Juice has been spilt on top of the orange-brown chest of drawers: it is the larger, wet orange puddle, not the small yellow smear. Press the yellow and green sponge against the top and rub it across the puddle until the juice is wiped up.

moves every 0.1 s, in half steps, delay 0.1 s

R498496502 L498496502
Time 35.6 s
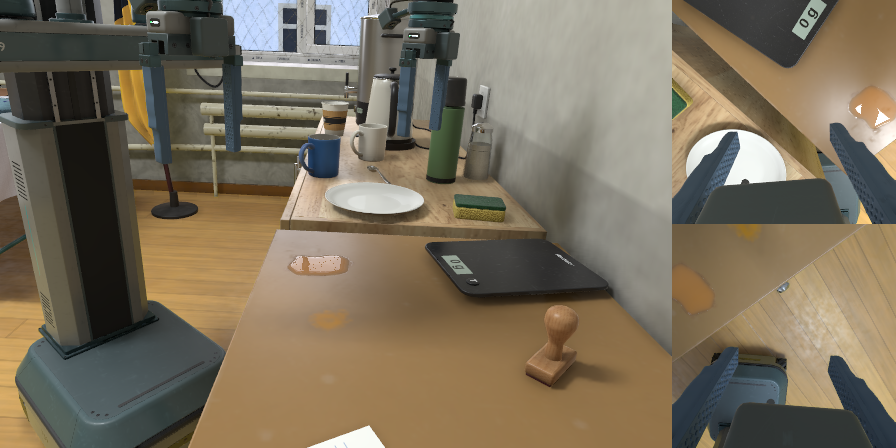C522 R460529385500600500434500425080e442466403 L531529437500600500434500425080e512466454

R494496501498500498500 L506496509498496498500
R488496498495502495500 L520496521495490495500
R478494496490504490500 L539494539492484490500
R469494492487506485500 L554494554489478485500
R463492490485506483500 L562492564488474481500
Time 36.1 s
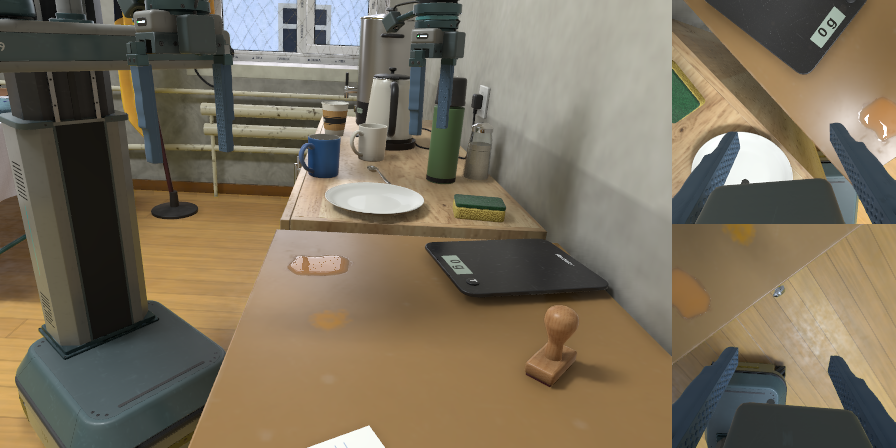C522 R457529384505600495433500426080e437466405 L537529442505600496440500420080e514466460

R464490488485506483500 L566488567488472479500
R464488488483506482500 L568488567490472480500
R464486488483506484500 L568486567492472480500
R464484488483506484500 L566484567492472478500
R464482488483506484500 L566482567492472478500
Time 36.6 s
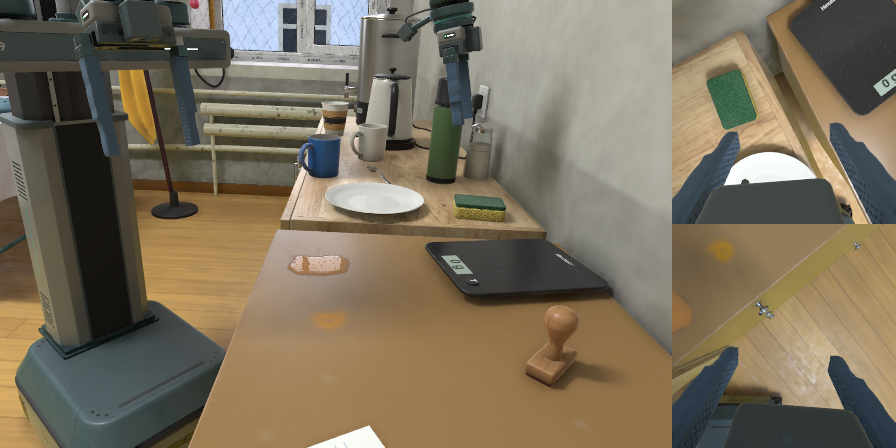C522 R448527381519596480429500430080e420466411 L554527459524597490462500407080e518466478

R465480491485506485500 L562480564494474478500
R467480491484506487500 L559480561496476481500
R475482493488504489500 L545482548497480485500
R481486494491502492500 L532486533498486489500
R489492496495502495500 L515490517500492492500
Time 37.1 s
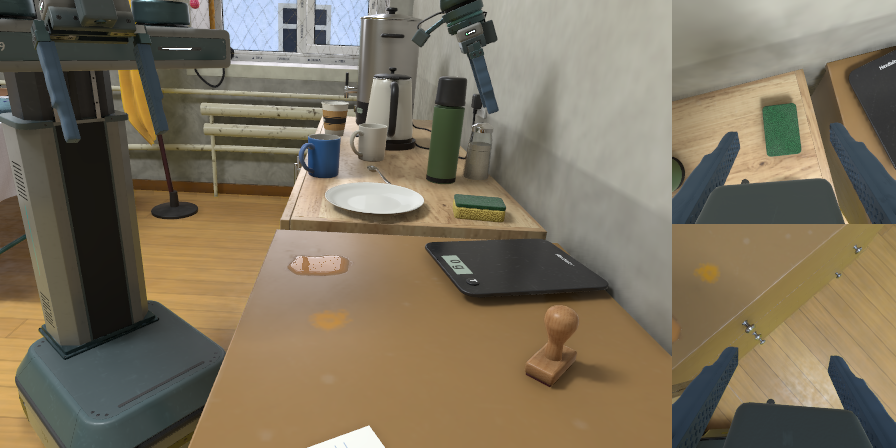C522 R440523379529590467425500433080e406466418 L569523474541591492483500402080e522466490

L505494507
hold
hold
hold
hold
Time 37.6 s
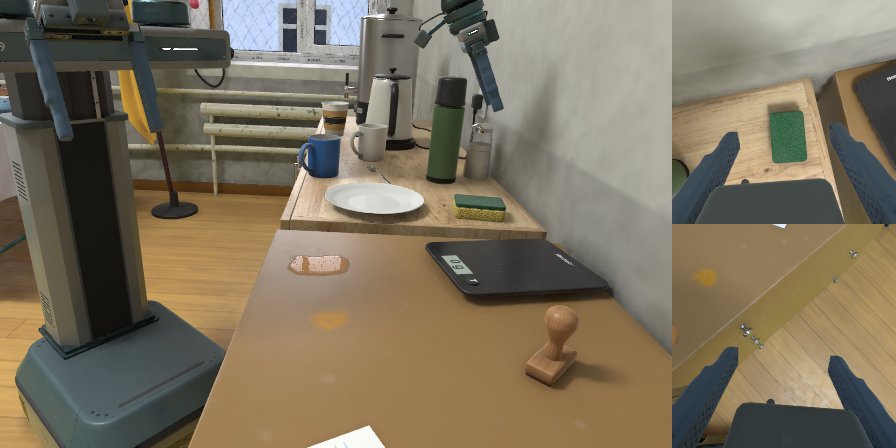C522 R440522378530589466425500434080e404466419 L571523475544590493485500401080e522466492

hold
L496496501
hold
hold
hold
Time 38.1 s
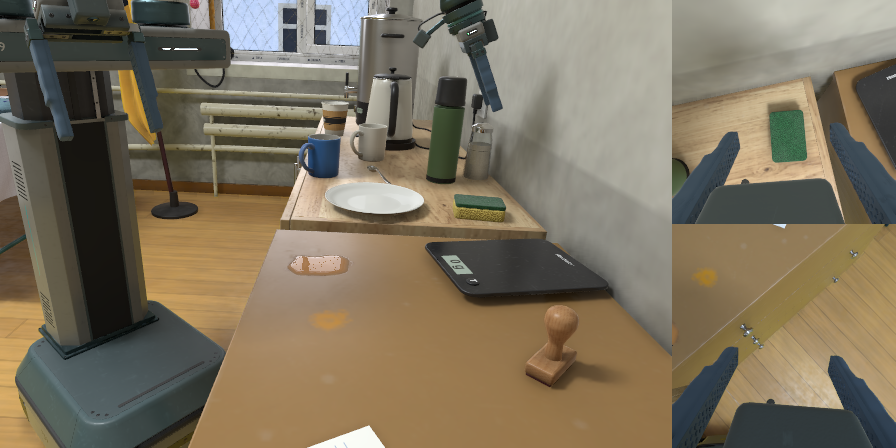C522 R440522378530589466425500434080e404466419 L570523475544590493485500401080e521466492

hold
R498504502e500506498 L500502502e502506500
R498516502e500518498 L500514502e502518500
R498530502e500532498 L498530502e502532500
R500542502e503542496 L498542502e502542500
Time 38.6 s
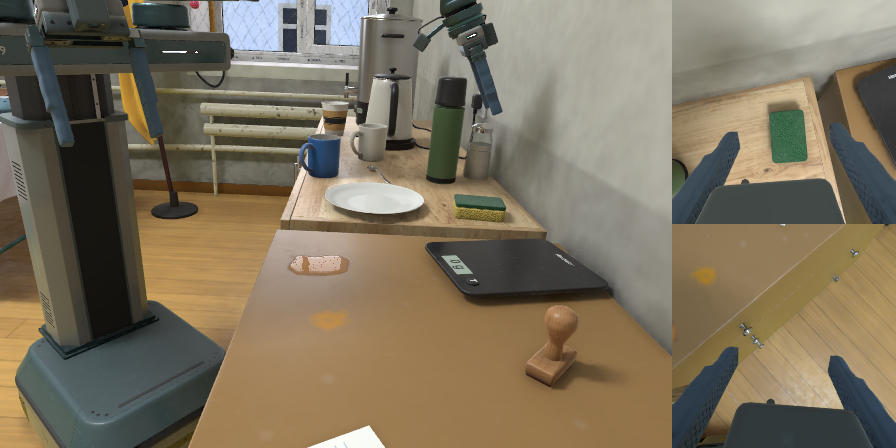C522 R439525378530589466425500434080e404468419 L571525475544590493485500401080e522468492

R500552500e505546495 L498552502e506546499
R498558500e508546491 L500558502e511546498
R498556502e506546493 L498556500e509546498
R498554502e502546498 L498552500e502546498
R498554502e502546498 L498552502e502546500
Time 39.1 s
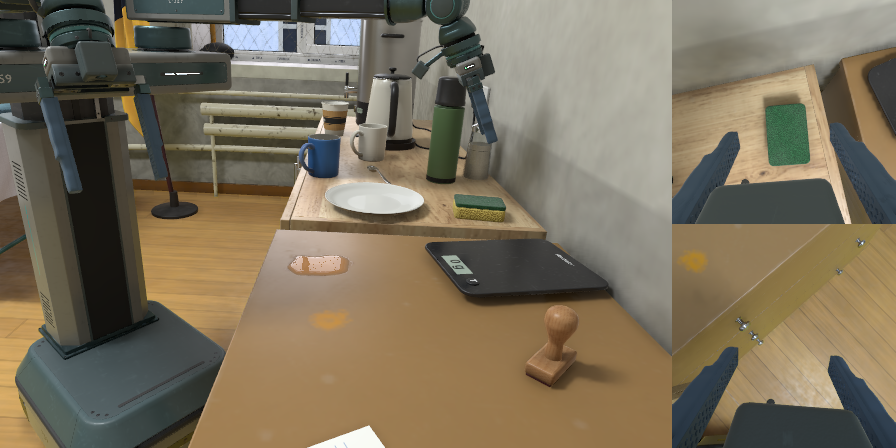C522 R440538378529590467425500434080e405480418 L571538475542591494485500401080e523480492

R498550502e500546498 L500550502e502546500
R498552502e500546498 L498552502e502546500
R500552502e502546498 L498550500e502546500
R500552500e503546496 L498552500e502546498
R498552500e502546498 L500552500e502546498
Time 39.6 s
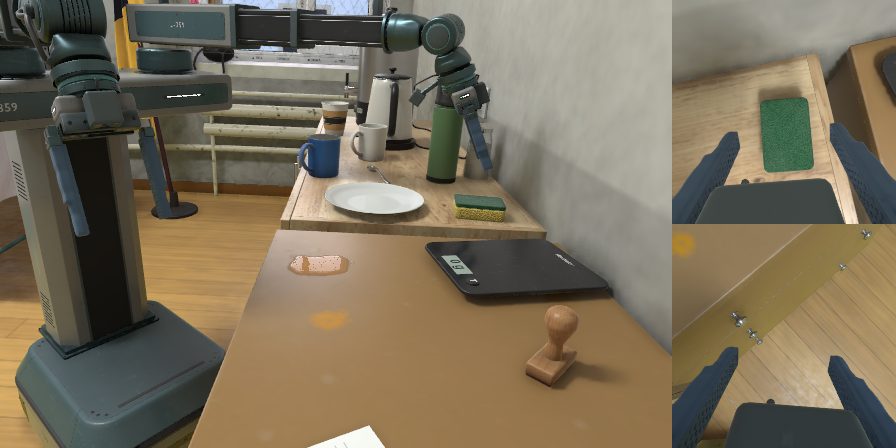C522 R440550378529590467425500434080e405492418 L571551475542590494485500401080e522492492

R498550502e500546498 L498550502e502546500
R498544502e497546504 L498542502e496546501
R500532502e497538504 L498530502e493538503
L498514500
hold
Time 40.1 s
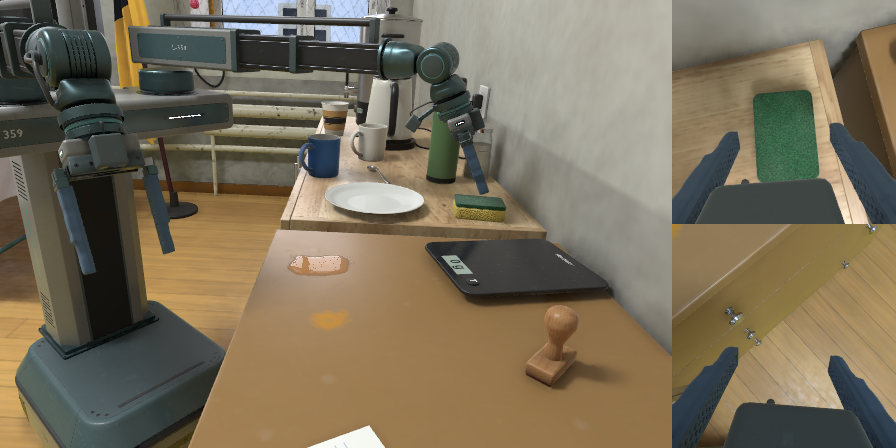C522 R439561378530589466425500434080e404504419 L570561475544590493485500401080e522504492

hold
hold
L500496502
R498498500
R498506500e500508498 L500504502e502508500
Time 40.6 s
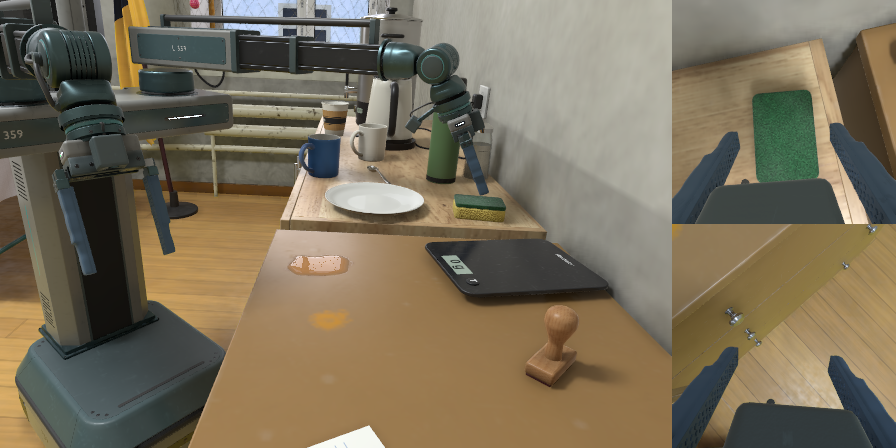C522 R440561378530589466425500434080e404505419 L571561475544590493485500401080e522505492

R498520502e500524498 L498520502e500524500
R498538502e500538498 L498536502e502538500
R500544502e502546498 L498544500e502546500
R500540500e502544498 L500540500e502544500
R500526500e500530498 L498526500e502530500
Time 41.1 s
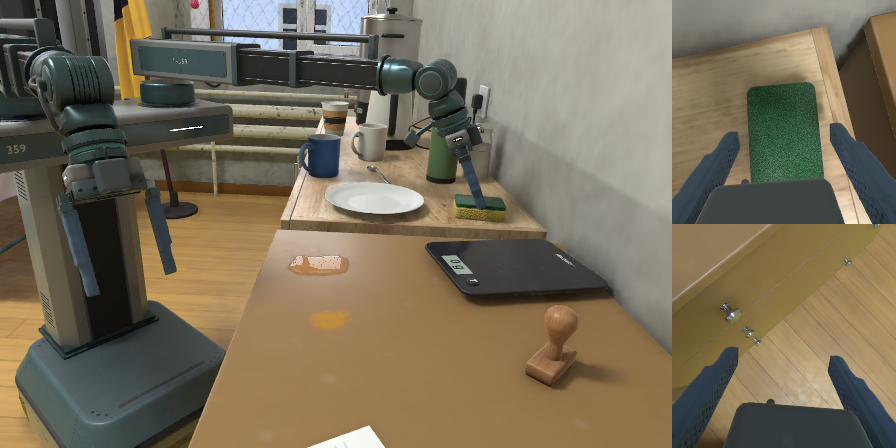C522 R440569378530589466425500434080e404512419 L571569475544590493485500401080e522512492

L498508502
R498498502
hold
hold
L500496500500500500463
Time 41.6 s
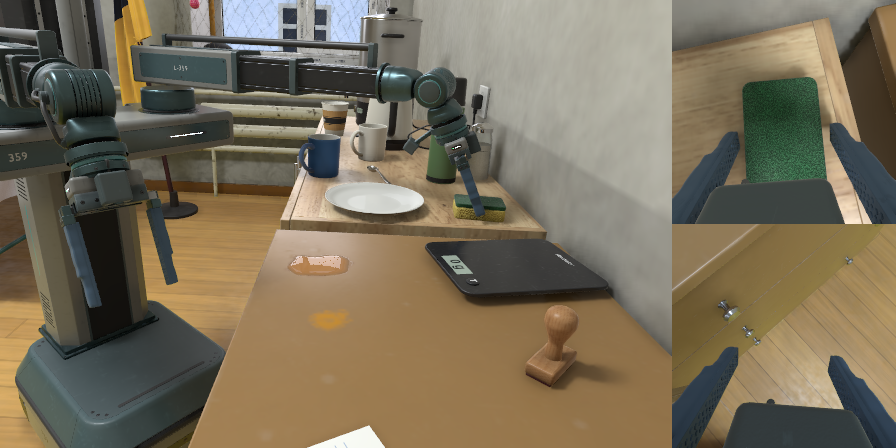C522 R439571378530589466425500434080e404515419 L570572475544590493485500401080e521515492

hold
hold
L498496502
hold
hold
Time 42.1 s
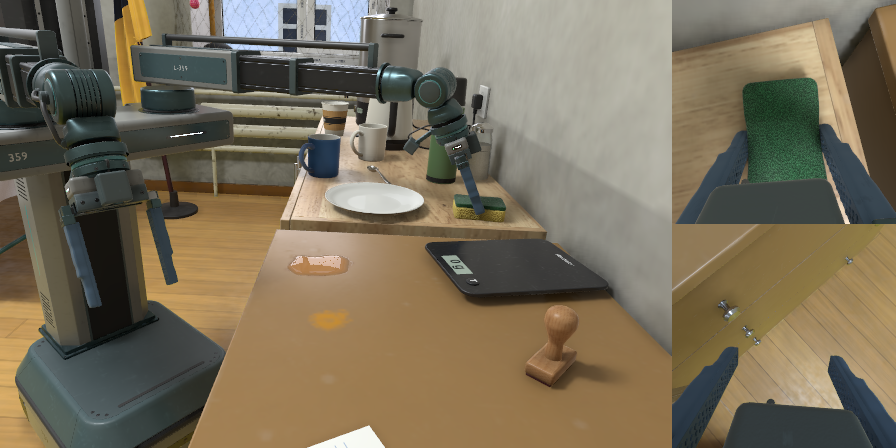C522 R439571378530589466425500434080e404515419 L571572475544590493485500401054e522515492

hold
hold
hold
L498498502500500500497
L500498502500500500497
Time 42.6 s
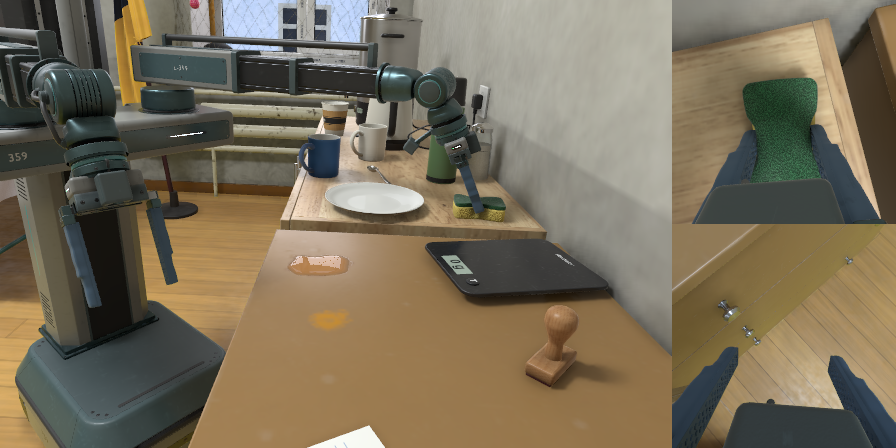C522 R439571378530589466425500434080e404515419 L570572475544590493485500401046e522515492

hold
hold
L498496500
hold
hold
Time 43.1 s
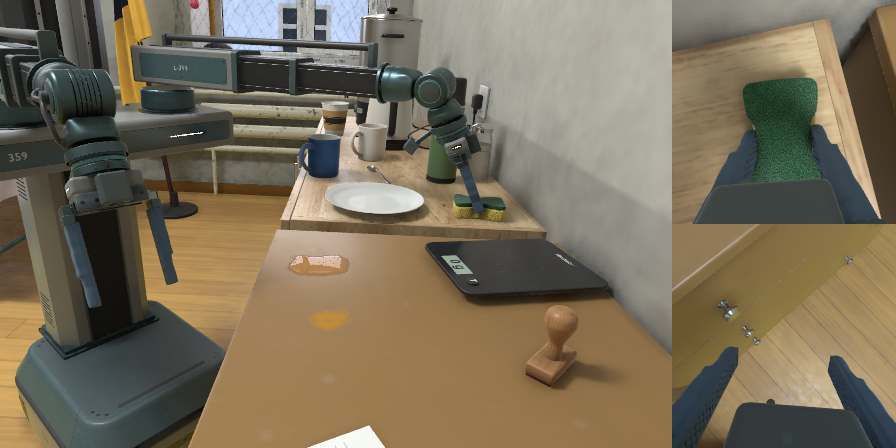C522 R439571378530589466425500434080e404515419 L570572475544590493485500401045e522515492

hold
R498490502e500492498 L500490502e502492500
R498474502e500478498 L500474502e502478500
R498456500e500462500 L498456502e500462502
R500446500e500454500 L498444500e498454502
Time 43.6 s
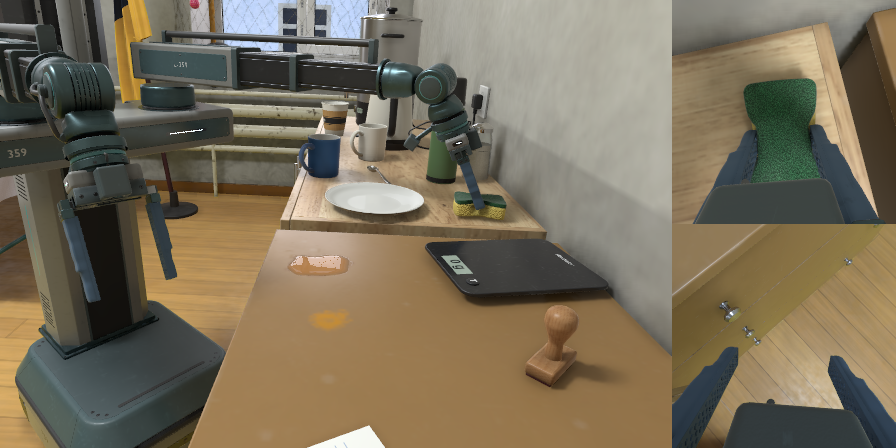C522 R439568378530589466425500434080e404514419 L571569475544590493485500401045e522514492

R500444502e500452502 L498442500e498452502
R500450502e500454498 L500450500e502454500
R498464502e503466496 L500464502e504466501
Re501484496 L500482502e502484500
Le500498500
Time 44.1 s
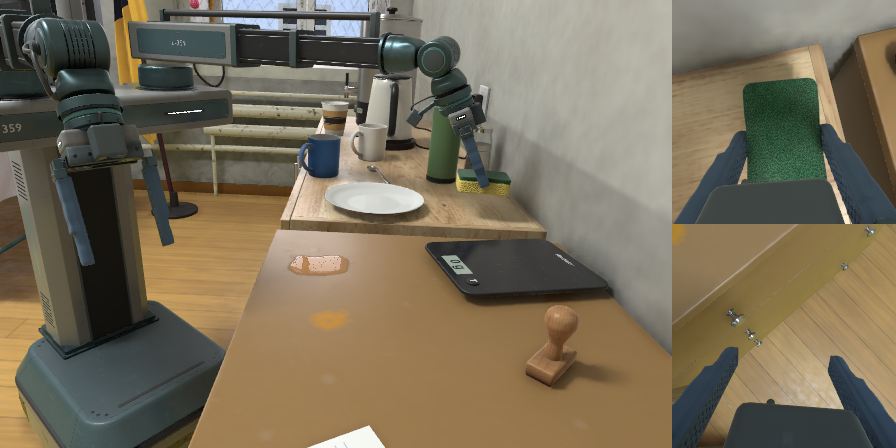C522 R439557378530589466425500434080e404502419 L571558475544590493485500401062e522502492

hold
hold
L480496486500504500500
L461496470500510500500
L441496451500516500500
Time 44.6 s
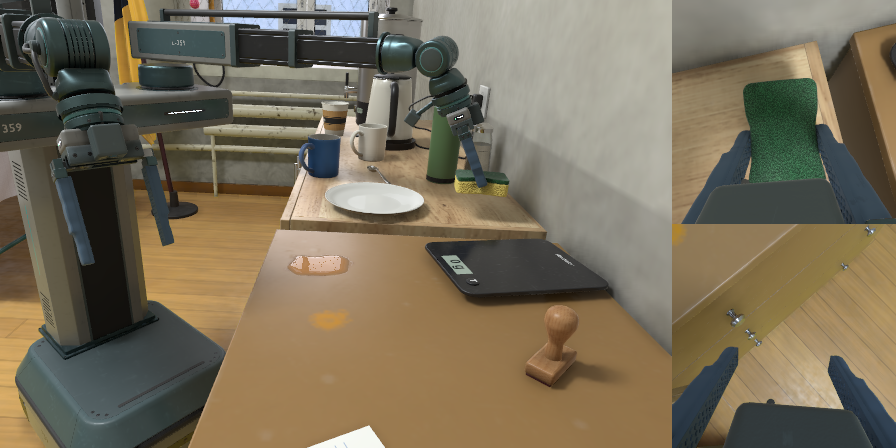C522 R439558378530589466425500434080e404502419 L568558473543590493483500401048e521502491

L427496440500522500500
L418496434500524500500
L416496434500524502500
L418496432500522502500
L418496432500522502500
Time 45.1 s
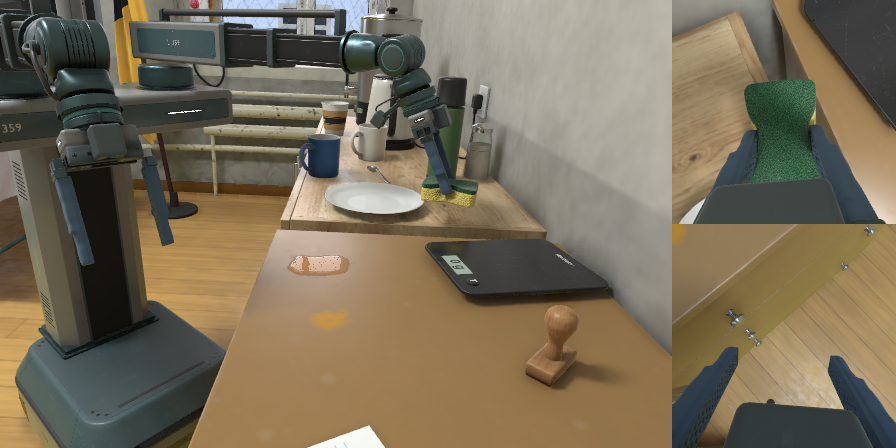C522 R439558378530589466425500434080e404502419 L549558457541590485464500407045e505502483

L416496432500524502500
L416496432500524500500
L418496432500524500500
L418496434500524502500
L418498434500524502500
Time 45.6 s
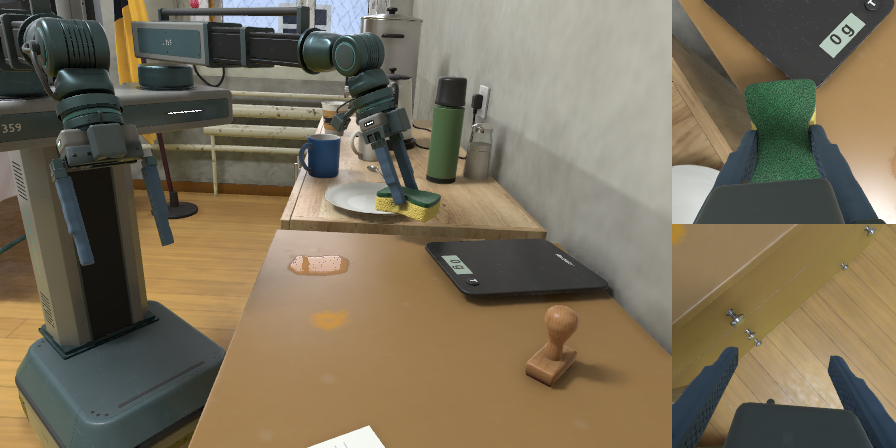C522 R439558378530589466425500434080e404502419 L527558440537590477446501416045e488502473

L416496434500522502500
L416496432500522500500
L418496434500524500500
L418498434500524502500
L418498434500524502500
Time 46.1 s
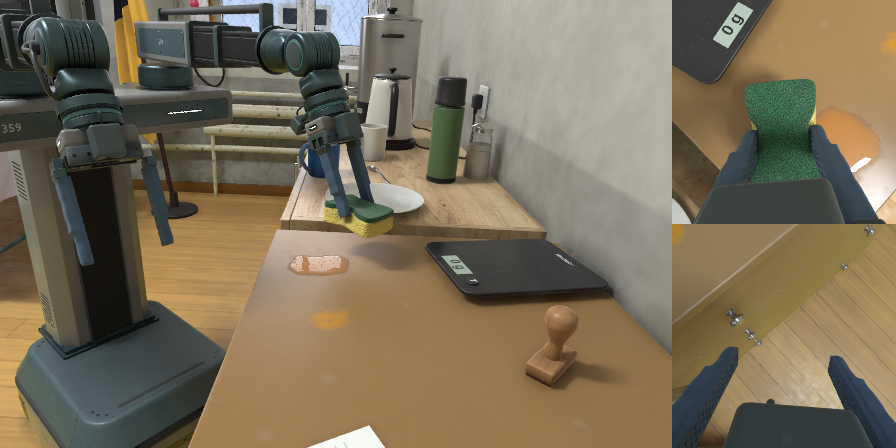C522 R439558378530589466425500434080e404502419 L506558422531590470429501429045e473502462

L423496439500520502500
L433496447500518500500
L451496461500514500500
L466496475500510500500
L484496489
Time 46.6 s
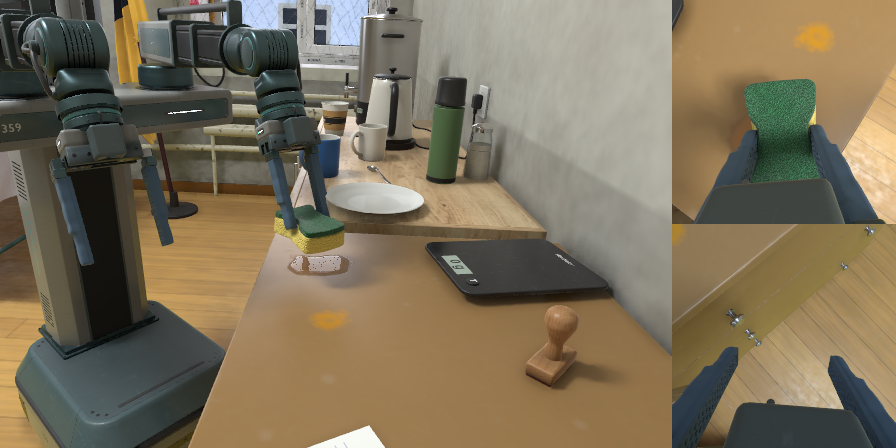C522 R439558378530589466425500434080e404502419 L489559408525590466419500441045e461502452

hold
L500496502
hold
L500498502
R500506500e500510498 L500506502e502510500
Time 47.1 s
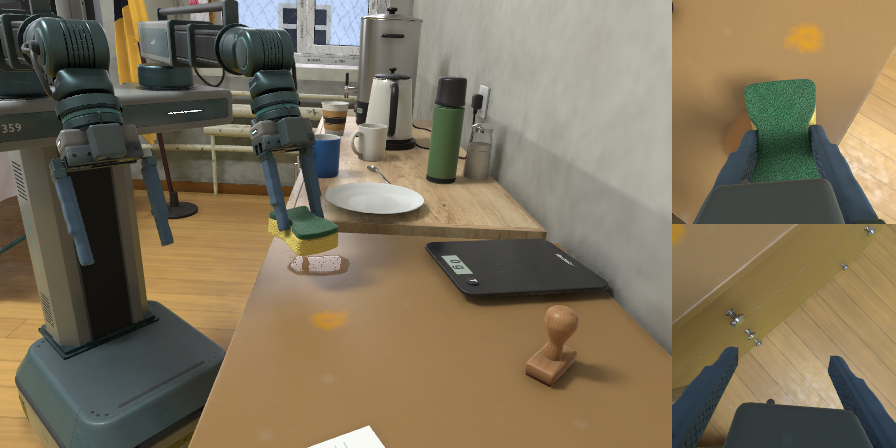C522 R439558378530589466425500434080e404502419 L487559408525590465418500442045e459502451

R500524500e500526498 L500522502e502526500
R500540502e503540496 L500540502e502540498
R500550502e503546496 L500550502e505546497
R500550502e503546496 L500550502e505546497
R498544502e500546498 L498544502e502546500
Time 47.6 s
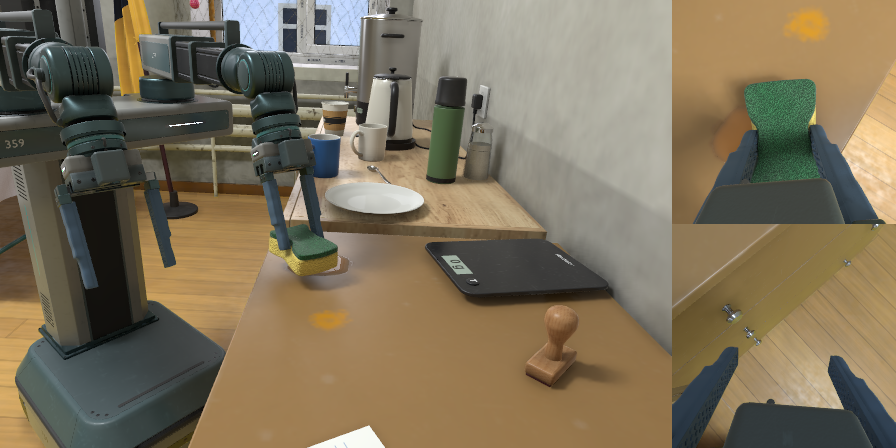C522 R439566378530589466425500434080e405509419 L488567408525591466418500442045e460509451

R498532502e498536502 L498532502e500536502
hold
hold
hold
R500498502
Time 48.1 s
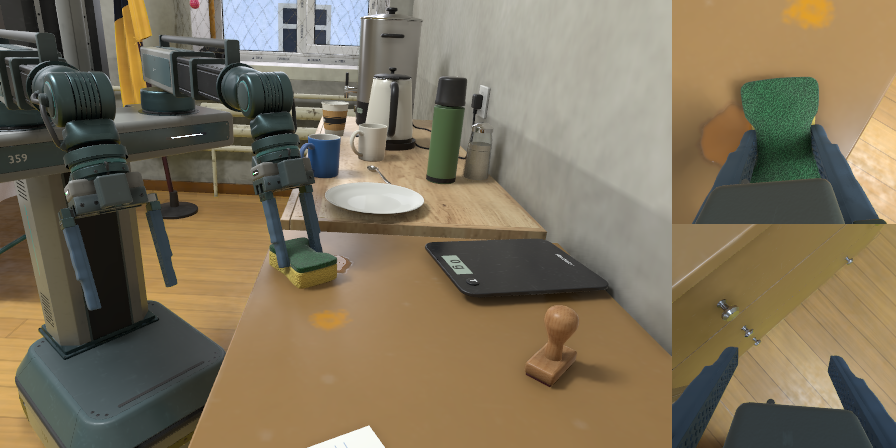C522 R439572378530589466425500434080e404516419 L487573408525590465418500442045e459516451

hold
L499498504
L501498513
L504498521
L515498534
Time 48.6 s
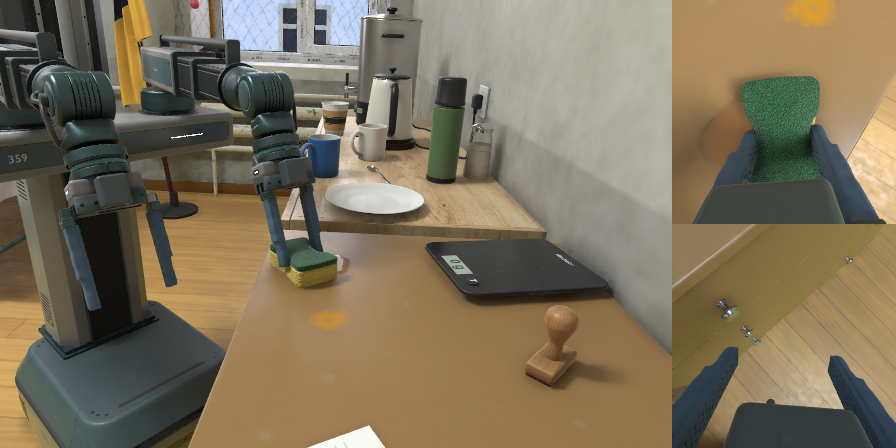C522 R439572378530589466425500434080e404516419 L488573408525590465418500442045e459516452

L530498541
L546498542
L557498540
L553498529
L544498515
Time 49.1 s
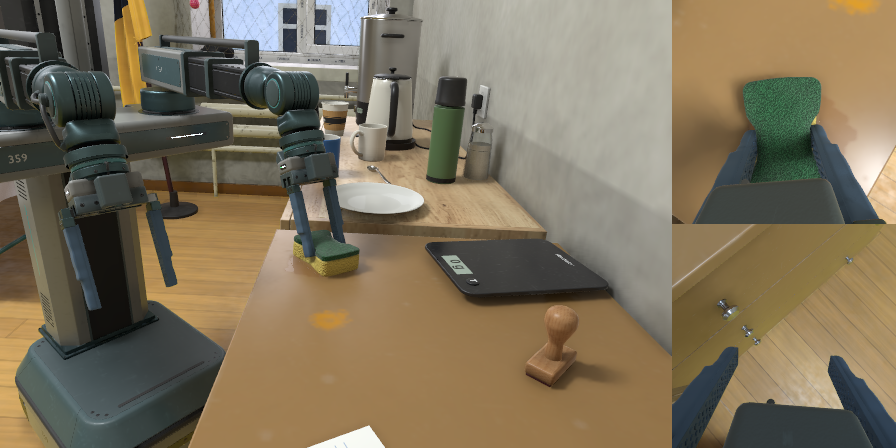C522 R439572378530589466425500434080e404516419 L498573418525590465418500442045e466516460

L527498499
L509498488
L484498470
L464498458
L447498452
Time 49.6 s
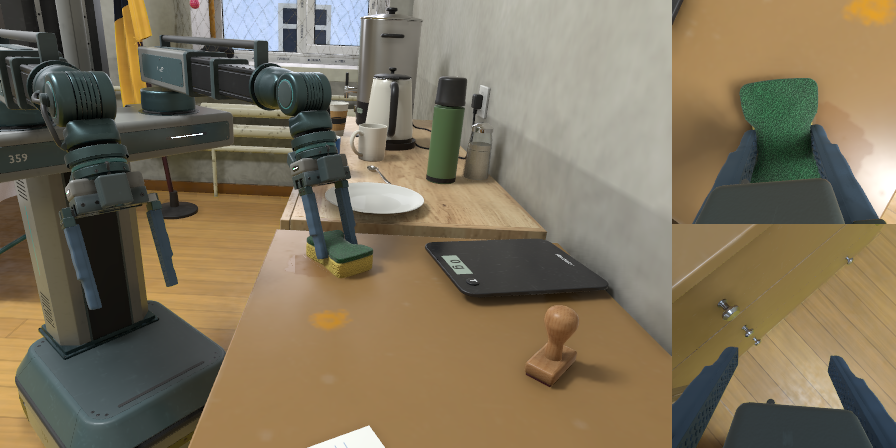C522 R439572378530589466425500434080e404516419 L500573415525590465418500442045e471516458

L439498457
L447498471
L462498488
R500498502 L477498503
L492498517
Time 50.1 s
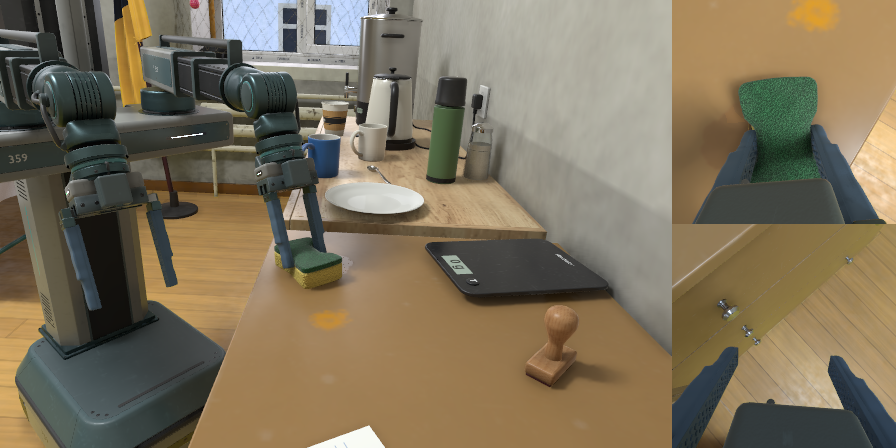C522 R439572378530589466425500434080e404516419 L488573408525590465418501442045e460516451

L505498527
L517498536
L536498542
L554498546
L565498540
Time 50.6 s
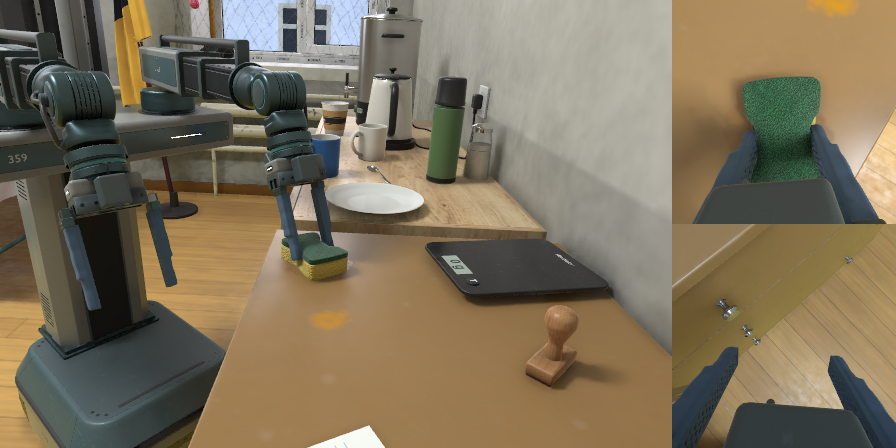C522 R439572378530589466425500434080e404516419 L492573414525590465418500442045e463516457

L566498534
L561498529
L555498530
L540498525
L527498520
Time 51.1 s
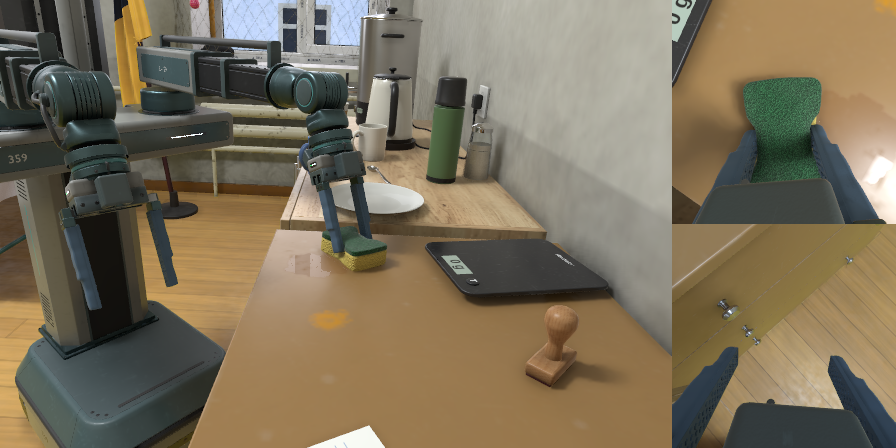C522 R439572378530589466425500434080e404516419 L508573422524590465418500442045e476516463

hold
L505498505
hold
hold
L502498502500500500535
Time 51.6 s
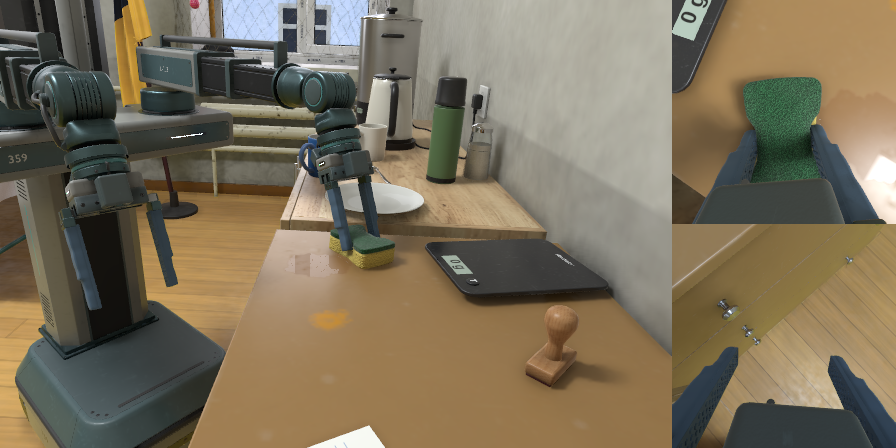C522 R439572378530589466425500434080e404516419 L510573424525590465418500442045e479516465

hold
hold
hold
hold
L500498502
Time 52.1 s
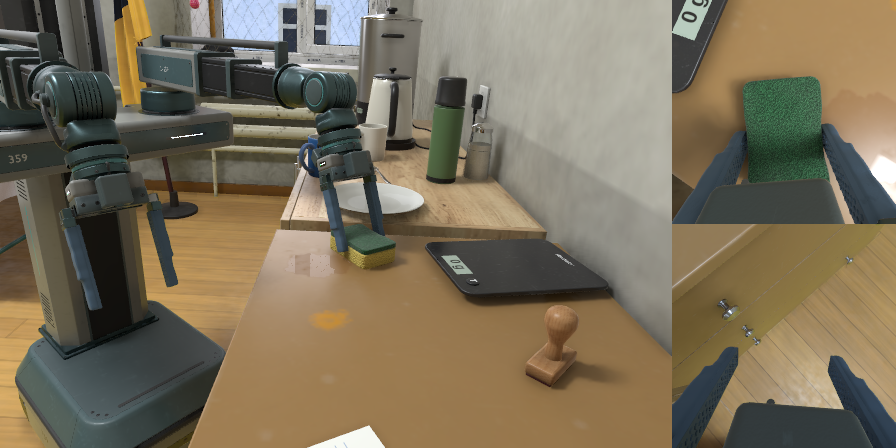C522 R440572378530589466425500434080e405516419 L510573424524590465418500443071e479516465

hold
hold
hold
hold
R500496502 L500496502
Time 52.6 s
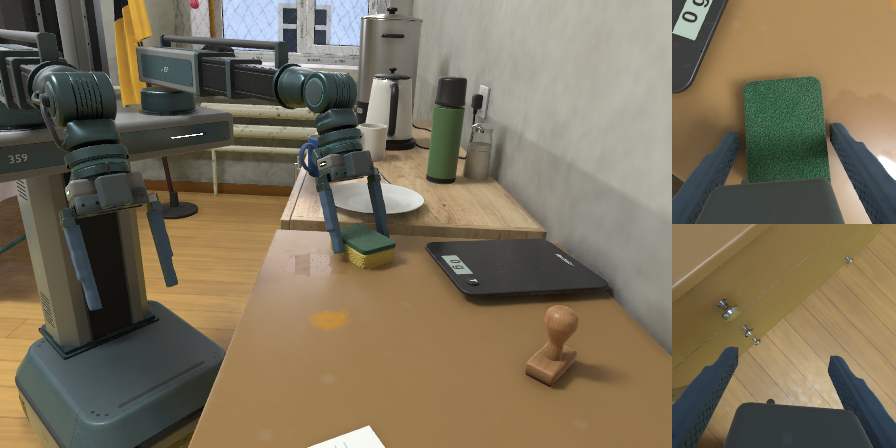C522 R439572378530589466425500434080e404516419 L510573424524590465418500442080e479516465

R500488502e500490498 L500488502e500490500
R498472502e500474498 L500472502e500474500
R498454500e498460500 L498454502e498460502
R498442500e497454504 L498442502e497454505
R500438502e495454505 L500436502e494454507
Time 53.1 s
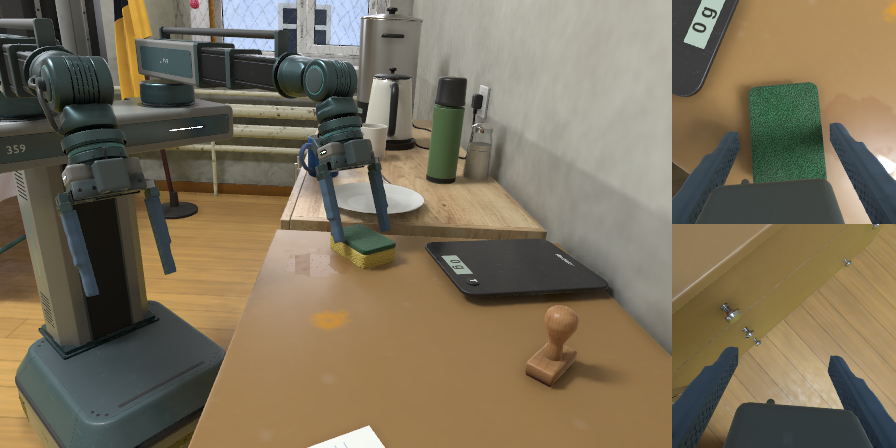C522 R439568378530589466425500434080e404512419 L511568424525590465418500442080e479512465

R500438502e497454505 L500438502e497454505
R500440502e500454502 L500440502e498454502
R500444502e500454500 L498444500e500454498
R500448502e503454496 L498448502e503454496
R500460502e506458493 L498460502e506458493
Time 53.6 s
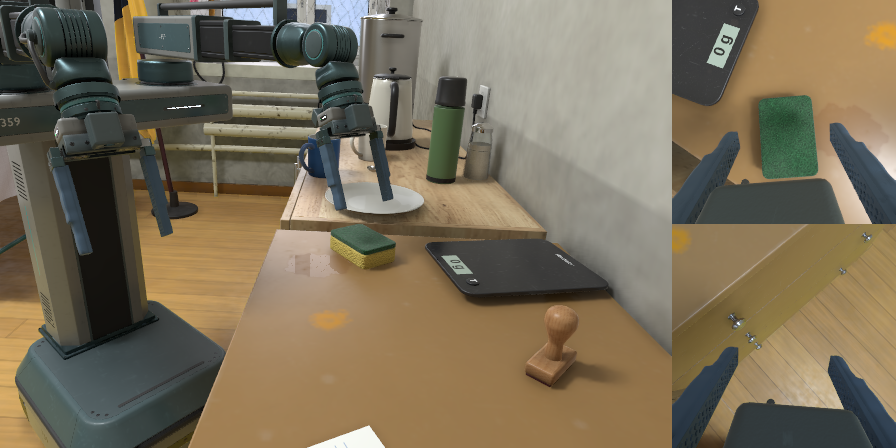C522 R439553378531588465425500434080e404499420 L510554424525590464418500442080e478499466

Re503478495 L500478502e505478495
hold
hold
hold
R498496502
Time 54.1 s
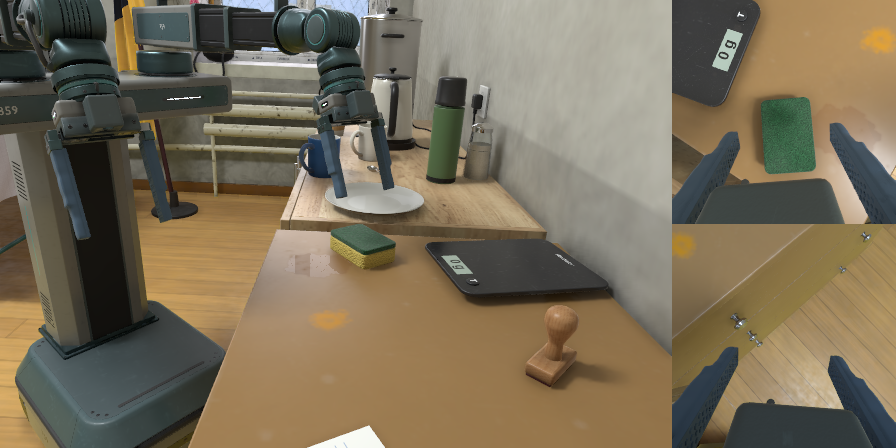C522 R440550378530589466425500434080e404494419 L510551424524590465418500442080e479494465

hold
hold
hold
hold
hold
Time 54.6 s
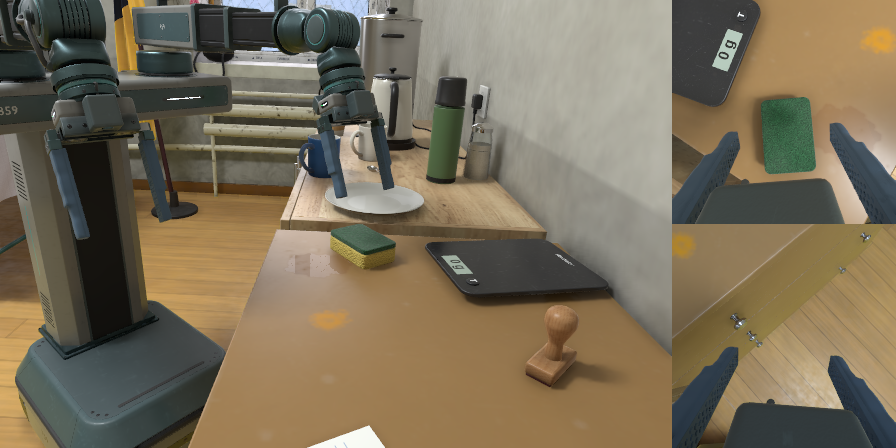C522 R439550378530589466425500434080e404494419 L510551424525590465418500442080e479494465

hold
hold
hold
hold
hold
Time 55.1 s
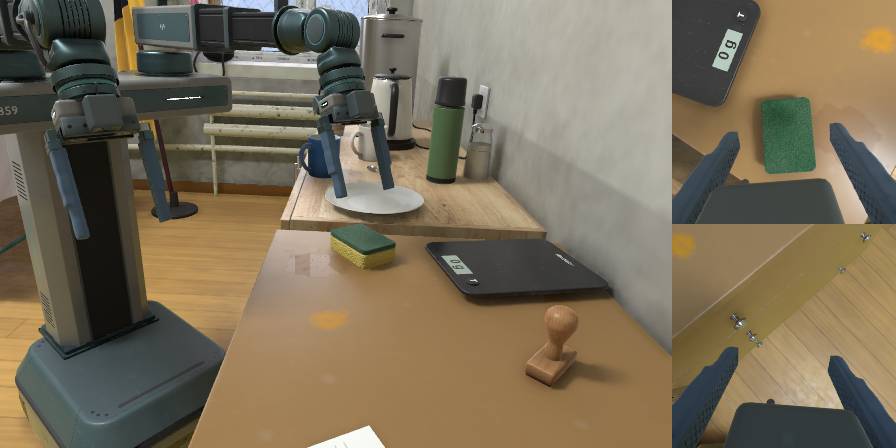C522 R439550378530589466425500434080e404494419 L510551424525590465418500442080e479494465

hold
hold
hold
hold
hold
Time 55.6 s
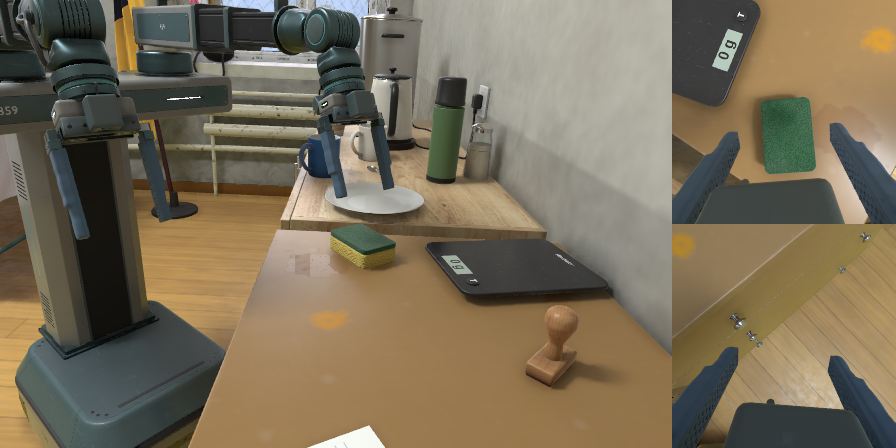C522 R439550378530589466425500434080e404494419 L510551424525590465418500442080e479494465

done
